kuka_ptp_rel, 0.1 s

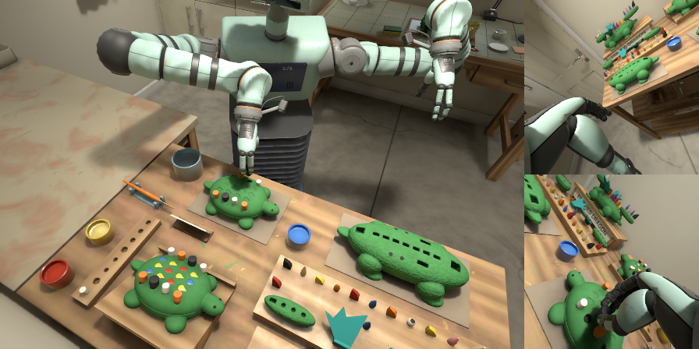R joints 128 61 -90 127 104 -107 143, 509 -100 107, 7 -2 -100, 97 -24 7, 10, tips 12 27 104, 20 49 106, 5 50 105. L joints 27 88 41 128 139 -131 90, 411 359 206, 0 0 -100, -100 0 0, 81, tips 13 10 103, 18 -89 104, 3 -90 105. Torso joints 113. Base. Camera 1004 -111 632, -67 6 -74, 7 100 2

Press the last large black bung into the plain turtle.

R: PTP_REL {A1 0.15, A2 -0.18, A3 -0.01, A4 -0.09, A5 0.18, A6 -0.07, A7 0.10}
R: GRIP(0.0)
L: PTP_REL {A1 -0.05, A2 -0.08, A3 0.07, A4 -0.02, A5 0.01, A6 -0.06, A7 -0.03}
